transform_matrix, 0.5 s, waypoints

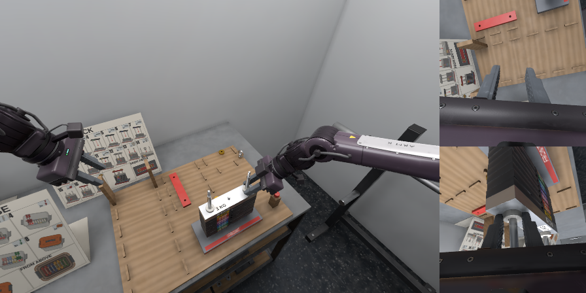R 493 -127 213, 6 62 -78, -100 9 0, 27. L 470 293 357, 21 -32 -92, -98 -12 -18, 37. Base. Camera 138 -5 761, 71 -5 -70, -7 -100 0
right matrix: -0.071 -0.996 0.057 0.493 -0.780 0.091 0.620 -0.127 -0.622 -0.001 -0.783 0.213; gripper: 0.027
left matrix: 0.058 -0.976 0.211 0.470 -0.939 -0.125 -0.319 0.293 0.338 -0.180 -0.924 0.357; gripper: 0.037
base: 0.000 0.000 0.000

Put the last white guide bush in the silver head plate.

right matrix: -0.070 -0.996 0.058 0.493 -0.780 0.091 0.620 -0.128 -0.622 -0.002 -0.783 0.213; gripper: 0.037
left matrix: 0.058 -0.976 0.211 0.470 -0.940 -0.125 -0.319 0.293 0.338 -0.180 -0.924 0.357
